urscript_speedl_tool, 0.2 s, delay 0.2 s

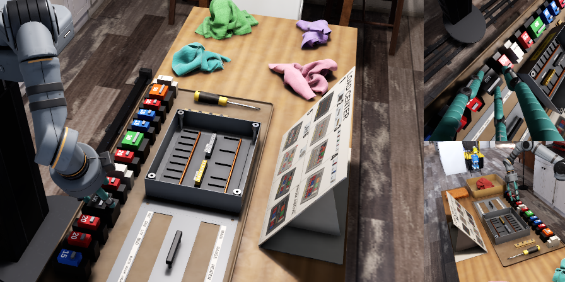R -231 919 881, 11 88 45, 20 -47 86, 52. Base. Camera 1837, 2 65 76, 100 -3 0

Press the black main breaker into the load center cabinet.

speedl(in_tool([-0.002, 0.064, -0.120, 0.00, 0.00, 0.00]), a=5)
rq_move(231)
set_base([0.000, 0.000, 0.00])
